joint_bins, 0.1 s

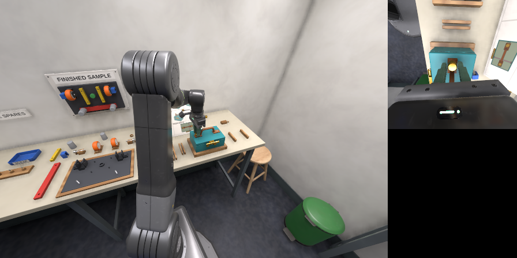R joints 37 32 81 0 68 56, 421 -349 123, 0 0 -100, 100 -5 0, 28. Torso joints 408. Base. Camera -93 -44 613, 69 -38 -61, -48 -87 0

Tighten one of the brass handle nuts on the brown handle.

128 128 128 128 128 86 65 128 128 128 128
